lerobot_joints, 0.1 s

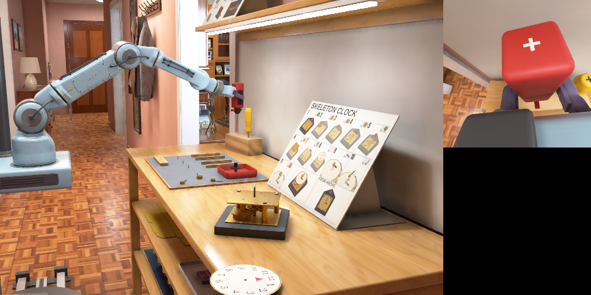R joints -3 53 9 62 1 -1 -8, 886 114 237, 90 18 -39, 20 -98 0, 41. Torso joints 503. Base. Camera 174 -1758 387, 32 93 -19, 95 -33 0
{"j1.pos": -2.9, "j2.pos": 52.8, "j3.pos": 8.8, "j4.pos": 61.8, "j5.pos": 1.1, "j6.pos": -1.3, "j7.pos": -8.4, "grip.pos": 58, "t1.pos": 503.3, "forward.pos": 0.0, "left.pos": 0.0, "turn_left.pos": 0.0}

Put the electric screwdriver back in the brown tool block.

{"j1.pos": -3.0, "j2.pos": 53.1, "j3.pos": 8.7, "j4.pos": 62.1, "j5.pos": 1.1, "j6.pos": -1.7, "j7.pos": -8.3, "grip.pos": 44, "t1.pos": 503.4, "forward.pos": 0.0, "left.pos": -0.1, "turn_left.pos": 0.0}
